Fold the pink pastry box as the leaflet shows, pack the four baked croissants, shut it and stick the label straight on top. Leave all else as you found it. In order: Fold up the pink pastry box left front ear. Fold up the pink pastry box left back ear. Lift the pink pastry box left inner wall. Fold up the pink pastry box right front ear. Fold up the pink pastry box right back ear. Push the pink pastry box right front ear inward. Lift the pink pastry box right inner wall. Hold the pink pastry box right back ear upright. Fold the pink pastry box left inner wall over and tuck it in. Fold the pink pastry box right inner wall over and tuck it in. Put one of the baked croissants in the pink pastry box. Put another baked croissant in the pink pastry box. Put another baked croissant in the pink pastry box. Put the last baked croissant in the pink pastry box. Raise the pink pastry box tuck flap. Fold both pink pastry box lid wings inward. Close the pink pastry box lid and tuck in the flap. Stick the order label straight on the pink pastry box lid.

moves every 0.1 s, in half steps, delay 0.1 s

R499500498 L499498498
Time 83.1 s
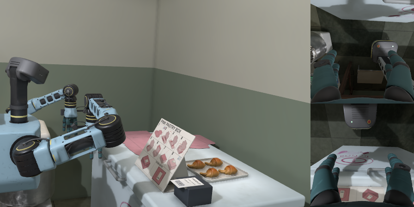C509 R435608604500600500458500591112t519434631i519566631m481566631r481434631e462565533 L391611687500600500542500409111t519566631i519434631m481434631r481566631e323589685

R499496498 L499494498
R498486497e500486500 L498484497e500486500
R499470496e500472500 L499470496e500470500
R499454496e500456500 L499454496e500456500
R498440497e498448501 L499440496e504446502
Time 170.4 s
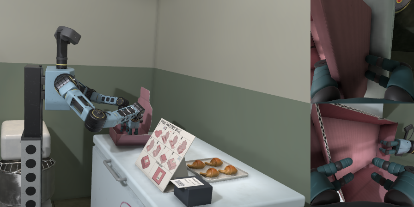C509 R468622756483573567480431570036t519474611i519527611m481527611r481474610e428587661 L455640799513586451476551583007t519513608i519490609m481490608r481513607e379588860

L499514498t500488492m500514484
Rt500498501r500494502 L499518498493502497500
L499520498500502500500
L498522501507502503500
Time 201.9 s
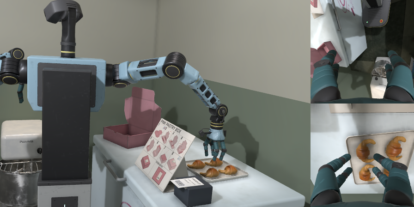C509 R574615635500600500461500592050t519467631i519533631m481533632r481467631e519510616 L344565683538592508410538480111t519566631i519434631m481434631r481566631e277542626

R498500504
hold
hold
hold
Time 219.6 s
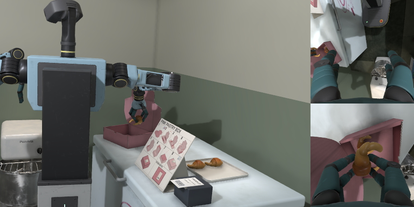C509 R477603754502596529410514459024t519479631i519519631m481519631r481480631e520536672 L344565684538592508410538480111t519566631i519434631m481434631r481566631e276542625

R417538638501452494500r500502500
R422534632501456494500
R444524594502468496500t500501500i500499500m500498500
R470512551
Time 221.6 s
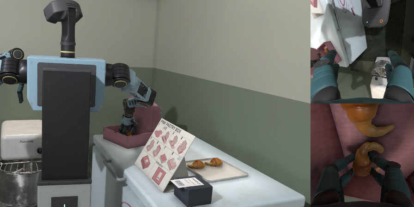C509 R461634780496596529427517434025t519479631i519520631m481521631r481480631e490559696 L344565684538592508410539480111t519566631i519434631m481434631r481566631e276542625

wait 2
R500498497
hold
Rt500498500i500502500m500502500r500498500
Rt500492500i500508500m500508500r500492500
Rt500489500i500512500m500511500r500488500
Rt500490500i500511500m500510500
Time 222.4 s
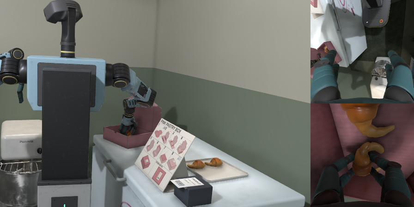C509 R462635780497596529427517434030t519476631i519523631m481523632r481477631e490559696 L344565684538592508410539480111t519566631i519434631m481434631r481566631e276542625

Rt500495500
hold
Ri500501500
hold
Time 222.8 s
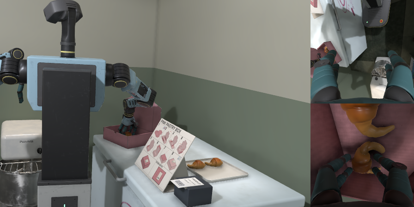C509 R462635780497596529427517434049t519467631i519533631m481533632r481467631e490559696 L344565684538592508410539480111t519566631i519434631m481434631r481566631e276542625

hold
R500490497
R500442497
R502388496
R512352479500508503500
R527350451498516504500
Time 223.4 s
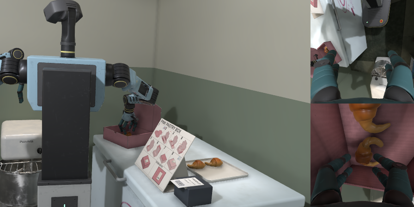C509 R462624780497596529427518434049t519467631i519533631m481533632r481467631e493557695 L344565684538592508410539480111t519566631i519434631m481434631r481566631e276542625

R549378413496532505500e594440445
R567414381493542505500e601434425
R581444358492552506500
R586458349490556507500
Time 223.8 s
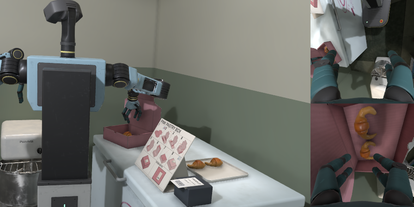C509 R471604764500596529414515451049t519467631i519533631m481533632r481467631e512544683 L344565684538592508410539480111t519566631i519434631m481434631r481566631e276542625

R594464349490558510500
R599466353490558510500
R610468362489558508500
R620470372489558508500
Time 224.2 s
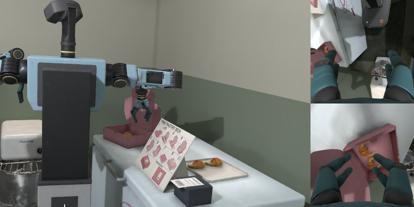C509 R485599743503597525403509477049t519467631i519533631m481533632r481467631e522532669 L344565684538592508410539480111t519566631i519434631m481434631r481566631e276542625

R632474386489560508500e510392387
R643476397490560510500
R652480406490560510500
R657482410491558509500
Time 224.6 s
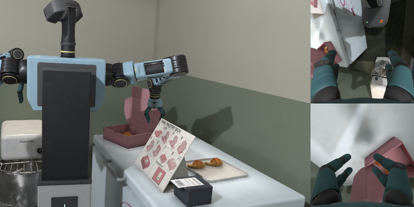C509 R506595725505598518400504509049t519467631i519533631m481533632r481467631e525513650 L344565684538592508410539480111t519566631i519434631m481434631r481566631e277542625

R654488409491560509500
R650494404493560507500
R638508394490560507500
R627522382492560506500
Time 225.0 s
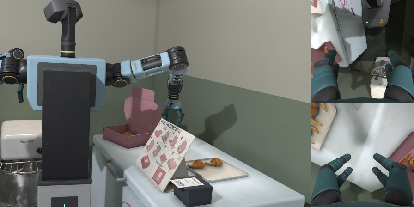C509 R534594708505599511411499545049t519467631i519533631m481533632r481467631e521503635 L344565684538592508410539480111t519566631i519434631m481434631r481566631e277542625

R608540369490562507500
R593554359492560506500
R578564355492560506500
R569568352492558506500
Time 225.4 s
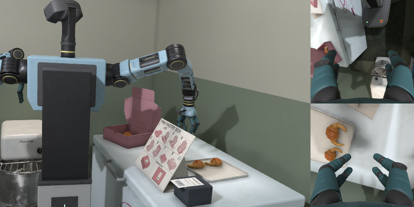C509 R550602686503600506431498572049t519467631i519533631m481533632r481467631e520502628 L344565684538592508410539480111t519566631i519434631m481434631r481566631e277542625

R565572350490558507500
R559568359492554506500
R543550398493538505500
R521526443
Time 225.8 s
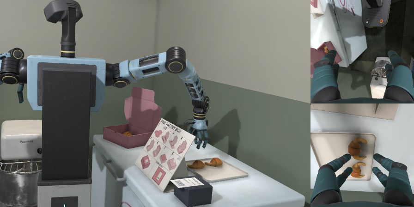C509 R559612665500600501454499589049t519467631i519533631m481533632r481467631e520505625 L344565684538592508410539480111t519566631i519434631m481434631r481566631e277542625

hold
hold
hold
hold
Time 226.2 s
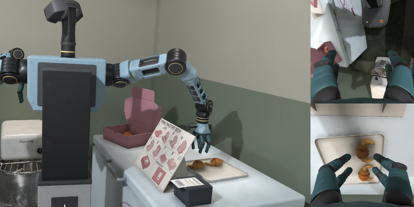C509 R561615661500600500459500591049t519467631i519533631m481533632r481467631e520507623 L344565684538592508410538480111t519566631i519434631m481434631r481566631e277542625

R500534500500502500500
R502568499500504500500
R502594499
R502600499
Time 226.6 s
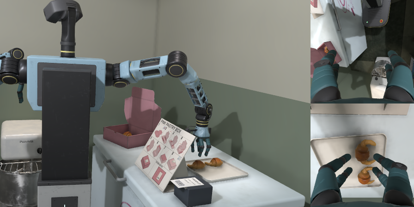C509 R561623661499600500460500592049t519467631i519533631m481533632r481467631e523512627 L344565683538592508410539480111t519566631i519434631m481434631r481566631e277542625

R500588500
R500568500
R499540498
R499518498
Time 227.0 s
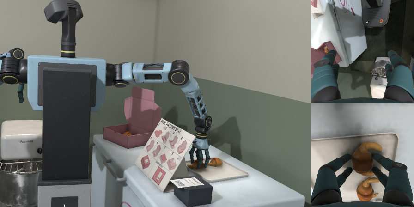C509 R562636661499600500460500592049t519467631i519533631m481533632r481467631e525520632 L344565684538592508410538480111t519566631i519434631m481434631r481566631e277542625

hold
hold
hold
Rt500511500i500489500m500489500r500511500
Rt500503499i500495499m500495499r500505499
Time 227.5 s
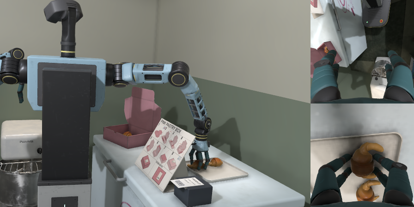C509 R561637661500600500460500592049t519467631i519533631m481533632r481468631e525521632 L344565684538592508410538480111t519566631i519434631m481434631r481566631e277542625

Rt500504500i500496500m500495500r500504500
Rt500506500i500494500m500494500r500506500
Rt500505500i500495500r500505500
Rt500506500i500494500r500505500
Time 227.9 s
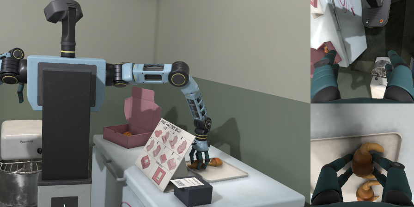C509 R561637661500600500460500592036t519474632i519527632m481526632r481474631e525521632 L344565684538592508410538480111t519566631i519434631m481434631r481566631e277542625

Rt500504499i500495499m500494499r500505499
Rt500505499i500493499m500493498r500507499
Ri500493498r500507498
Rt500504499m500494498
Rt500504499m500494499
Rm500495499
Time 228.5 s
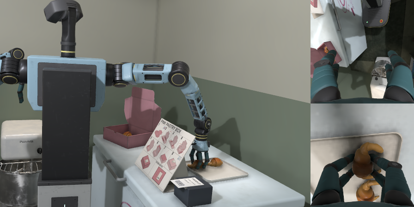C509 R561637661500600500460500592026t519479631i519521631m481521631r481479630e525521632 L344565684538592508410538480111t519566631i519434631m481434631r481566631e277542625

R499472498500502500500i500496499
R499422498
R495376506500498500500i500497500r500503500
R488348518500492500500t500501500i500498500m500498500r500502500
R477354546500480500500r500501500
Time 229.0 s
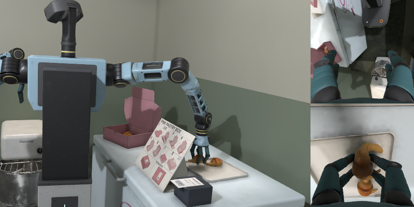C509 R561627661500600500461500592025t519480631i519521631m481520631r481480630e524514628 L344565684537592508410538480111t519566631i519434631m481434631r481566631e277542626

R462378581500468500500i500499500m500499500
R450406612500456500500
R441426631500450500500r500501500
R434436638501446502500t500501500
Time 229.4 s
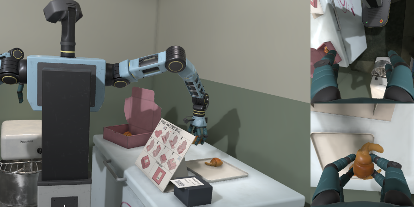C509 R557606672500600500448501585026t519479631i519522631m481521631r481479631e520503626 L344565683538592508410538480111t519566631i519434631m481434631r481566631e277542626

R427444638501444502500
R418450633501444502500m500499500
R403460626501442502500
R388472615503442500500
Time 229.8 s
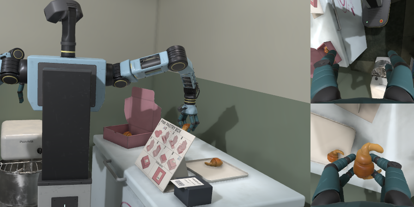C509 R546597695500600499425501566027t519479631i519522631m481521631r481478631e521504633 L344565684538592508410538480111t519566631i519434631m481434631r481566631e277542626

R375486604503442500500
R366498591502444499500
R359506581500446500500
R354510575501446502500
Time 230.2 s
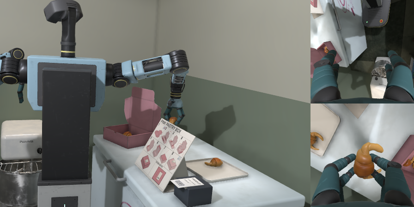C509 R527594713500600500407501538027t519479631i519522631m481521632r481478631e524508643 L344565684538592508410538480111t519566631i519434631m481434631r481566631e277542625

R353514573501446502500
R354516575501446502500
R359520579501446502500
R363524584501446502500
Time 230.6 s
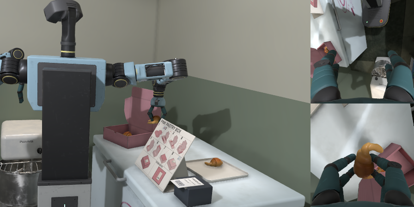C509 R500596728501600499400501504027t519479631i519522631m481521632r481478631e524523661 L344565684538592508410538480111t519566631i519434631m481434631r481566631e277542625

R366530588503446500500
R370534593503446500500
R373538598503448500500
R377542600503448500500
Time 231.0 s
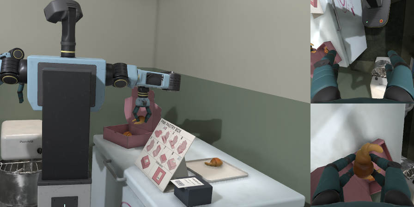C509 R481601741500600499403500477027t519479631i519522631m481521632r481478631e518537675 L344565684538592508410538480111t519566631i519434631m481434631r481566631e276542625

R379544602503446500500
R380544601503446500500
R381544602502446499500
R403536584502456499500
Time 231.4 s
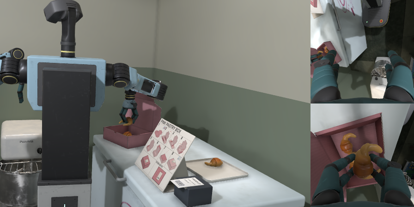C509 R462608758500600499414499449027t519479631i519522631m481521632r481478631e501550692 L344565684537592508410538480111t519566631i519434631m481434631r481566631e276542625

R437522553503472498500
R474508521504486499500
R496500505
hold
